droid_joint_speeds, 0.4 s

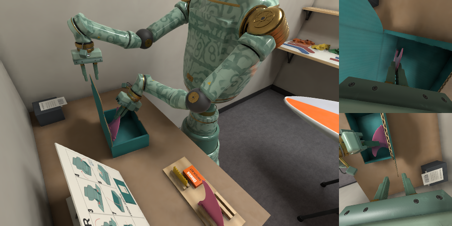R joints 60 -6 -14 55 67 -142 -23, 588 -120 1025, 1 4 -100, 100 10 1, 34. L joints 43 4 -75 76 26 -89 16, 510 -9 860, 64 6 -76, -76 -8 -64, 4. Torso joints 422. Base. Camera 585 665 1422, -36 -69 -62, -91 40 8

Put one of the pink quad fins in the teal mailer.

[0.00, 0.00, 0.00, 0.00, 0.00, 0.00, 0.00, 0.69, 0.00, 0.00, -0.01, -0.02, -0.01, 0.03, 0.00, 0.95, 0.000, 0.000, 0.000, 0.000]
